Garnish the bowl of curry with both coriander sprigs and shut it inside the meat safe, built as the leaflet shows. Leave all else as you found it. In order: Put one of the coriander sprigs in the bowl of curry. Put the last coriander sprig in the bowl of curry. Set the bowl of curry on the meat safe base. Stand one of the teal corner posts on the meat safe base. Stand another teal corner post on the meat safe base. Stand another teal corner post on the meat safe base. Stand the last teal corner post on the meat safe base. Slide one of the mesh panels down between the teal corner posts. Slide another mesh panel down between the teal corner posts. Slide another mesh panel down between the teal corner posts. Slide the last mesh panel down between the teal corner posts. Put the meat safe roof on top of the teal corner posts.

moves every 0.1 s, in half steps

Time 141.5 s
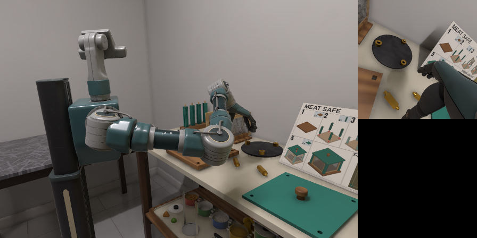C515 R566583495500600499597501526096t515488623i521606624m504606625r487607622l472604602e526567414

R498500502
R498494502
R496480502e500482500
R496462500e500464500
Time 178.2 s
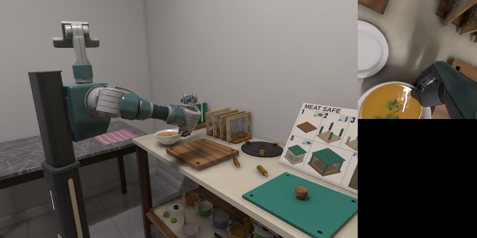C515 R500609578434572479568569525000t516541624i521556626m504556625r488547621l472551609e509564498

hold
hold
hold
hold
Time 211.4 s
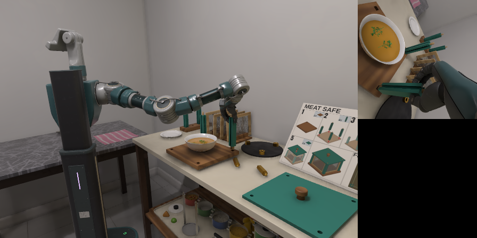C515 R564576520537590524444502583021t515530624i523566625m506565625r490543556l478542551e486553492

hold
R497498506
hold
Rt499517495
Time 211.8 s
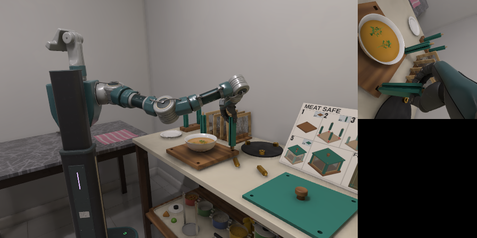C515 R564576521537590524444502583021t515530624i523566625m506565625r490543556l478542551e486553492

hold
R494502503500498500500
R494504501498494498500
R494508501
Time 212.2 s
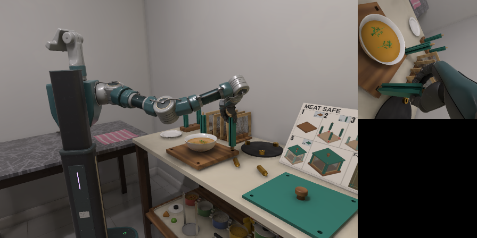C515 R564577521537590524442502581021t514529624i523566625m506565625r490543556l478542551e486553492

R496510502498496498500
R496514502
R496516502
R496520500t502517495
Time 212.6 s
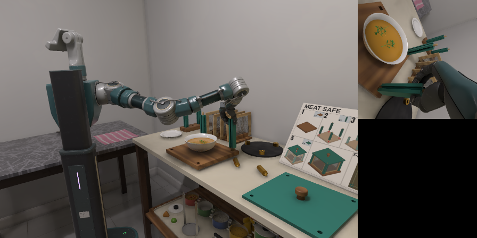C515 R563579521537590524440503580021t512530624i523565625m506565625r490543556l478542551e485554493

R500528500
R500524502
Rt504519494m500491497
hold
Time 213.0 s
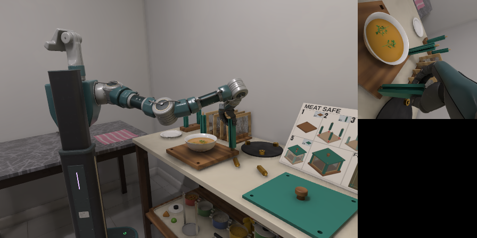C515 R563580521538589525440504580021t512528624i523564624m506564625r490544555l478542551e485555493

hold
hold
R500512498
R498500500500500502500
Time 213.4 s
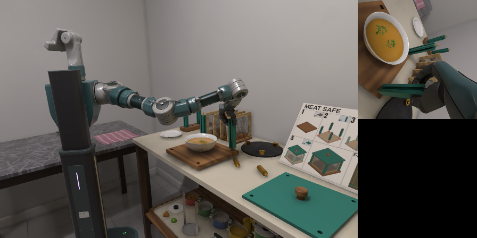C515 R563580521538589524440504580021t512528624i523564624m506564625r490544555l478542551e486555493

R494490505500500500500
R493482507500500498500
R490482505
hold
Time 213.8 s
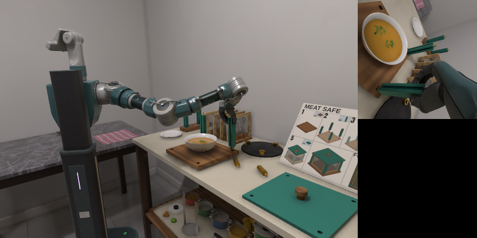C515 R563578522538589524440504580021t514529624i523565625m506564625r490543556l478542551e485555492

hold
hold
R500502500504500502500t502518495
R502506496506500501500
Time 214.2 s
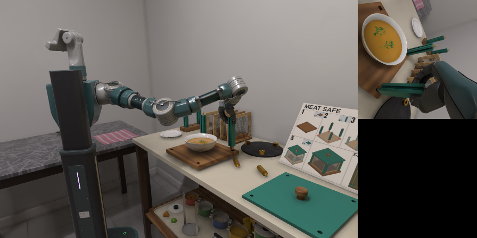C515 R563578521538589525440503580021t514529624i523565625m506564625r490543556l478542551e485555492

R502508496
R500510498502500500500
R498514502
R496518502
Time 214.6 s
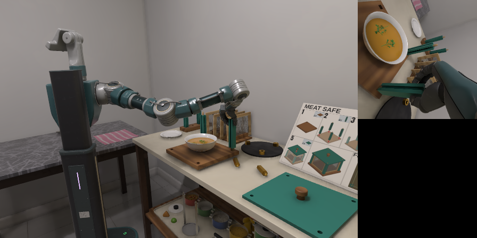C515 R564581521538589527440501580021t514529624i523565625m506564625r490543556l478542551e485556493

R496520502
R496518502
R496512502
Rt501518495
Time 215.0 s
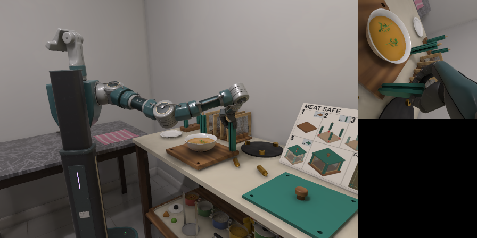C515 R564584521538589527440501580021t514529624i523565625m506564625r490543556l478542551e485558493

hold
hold
R498498502t501514497i500495499m500493498
Rt500505499i500498500m500498499
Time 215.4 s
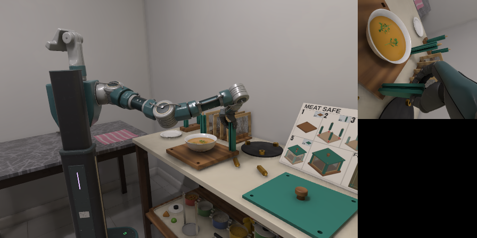C515 R564584521538589527440501580021t513529624i523565625m506564625r490543556l478542551e485558493

R498496502t500499500i500501500m500501500
R496494502t500499500i500501500m500501500
R496486502t500498500i500502500m500502500
R496474502t500498500i500503500m500502500
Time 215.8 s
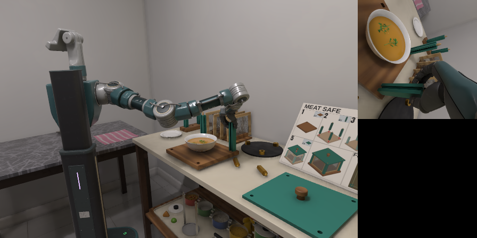C515 R564583521537589527440501580025t513526625i524567625m506566626r490543556l478542551e485557493

R496462502t501494500i500506500m500506500r500499501l500499501
R496454502t501492500i500508500m500508500r500499502l501498504
R496460502i500505500r500498506l500499503
R496472502t501497500i500503500r500499504l501498505
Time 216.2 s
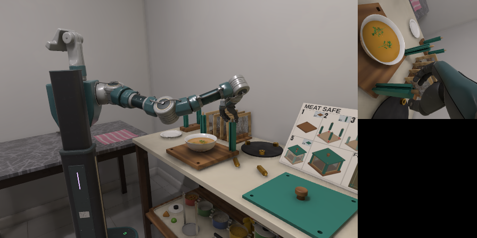C515 R564575521538589527440501580040t514519625i524574625m506574626r490542558l478541554e486553493

R498486502r500499507l500499503
Rr500499505l500500503
Rr500499504l500500502
hold
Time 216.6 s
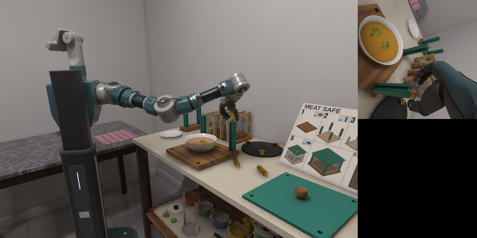C515 R564573521538589527440501580042t515518625i524575625m506575626r490540565l478540557e486552493

R496496502l500500501e500490500
R496488502r500500501l500500501e502482500
R496472502e502470504
R496456502l501499501e505458506
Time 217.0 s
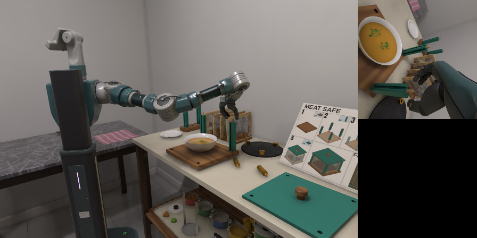C515 R564571521538589527440501580042t515518625i524575625m506575626r490540566l478540559e486549492

R496454502e505456508
R496456502e505456508
R496460504e505456506
R496470502e503464506
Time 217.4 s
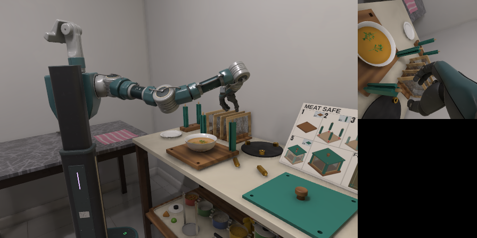C515 R564561521538589527440501580042t515518625i524575625m506575626r490540566l479539559e486540492

Re503480506
hold
hold
hold
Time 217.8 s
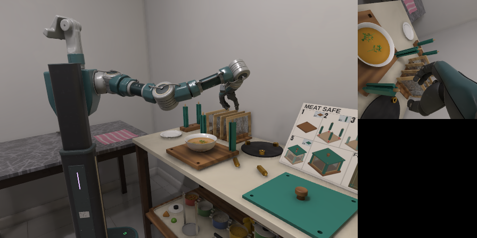C515 R564560521538589527440501580042t515518625i524575625m506575626r490540566l479539559e486538492

hold
B500500498
B500501489
B501502475
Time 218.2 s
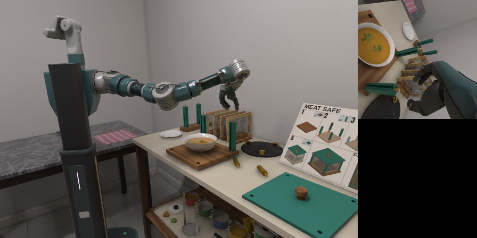C515 R564560519538589527441501581042t515518625i524575625m506575626r490540566l479539559e485538491

B503503460
B504504447
B504505436
B504505429
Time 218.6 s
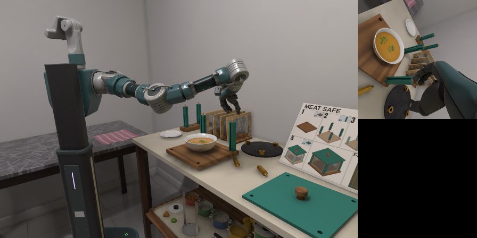C515 R559560494541589521453501588042t515518625i524575625m506575626r490540566l479539559e478538477

B505505426
B505506426
B504506429
B504505436
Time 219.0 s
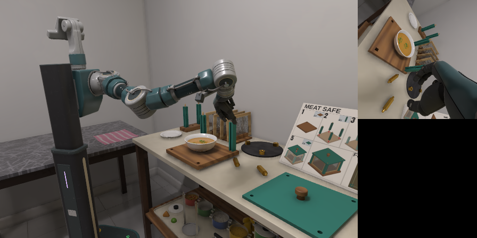C515 R546560457545589512473501596042t515518625i524575625m506575626r490540566l479539559e463538459

R498498504 B504504446
B503503458
B501502473
B500501487
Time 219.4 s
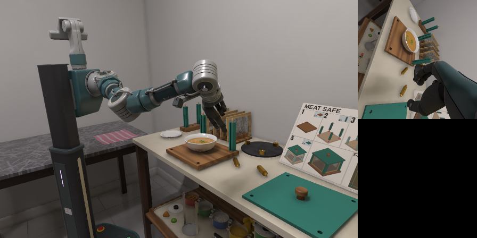C515 R534560437546589506486501599042t515518625i524575625m506575626r490540566l479539559e453538449

B501500492
B504500483
B508501466
B510502450
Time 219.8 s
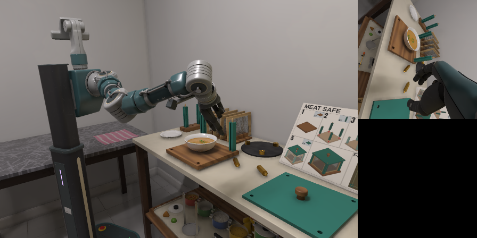C515 R530560430546589503491501600042t515518625i524575625m506575626r490540566l479539559e449538447

B512502439
B514502432
B516502427
B516502424
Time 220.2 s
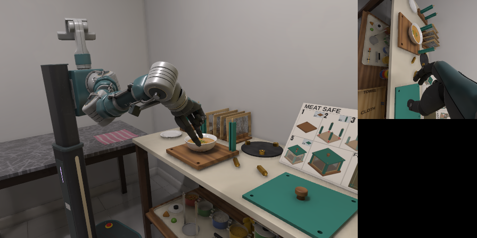C515 R509560407546589494511501599042t515518625i524575625m506575626r490540566l479539559e433538439

B515502425
B514502430
B513502437
B511501447
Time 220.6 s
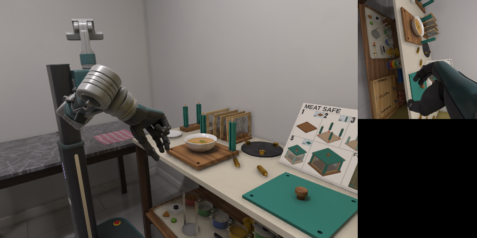C515 R483560387544589485531501595042t515518625i524575625m506575626r490540566l479539559e415538435

B508501459
B505501474
B503501489
hold
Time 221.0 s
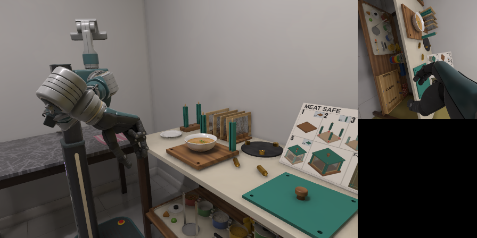C515 R471560381543589481539501592042t515518625i524575625m506575626r490540566l479539559e408538434

hold
hold
hold
R504496522
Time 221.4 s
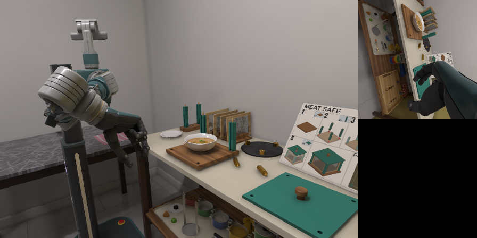C515 R472560381543589481539501592042t515518625i524575625m506575626r490540566l479539559e408538434

R510494541500502502500
R514492567502504502500
R520490587504506504500
R523488602504506504500
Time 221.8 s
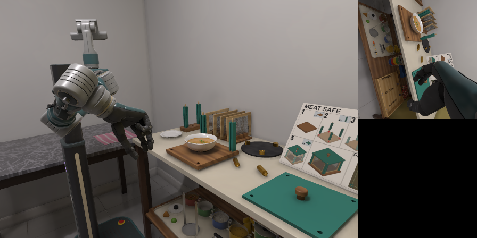C515 R474559393540590481542501591042t515518625i524575625m506575626r490540566l479539559e402545436

R526488610504506504500
R526490612504506504500
R526492612504506504500
R526494612504506504500
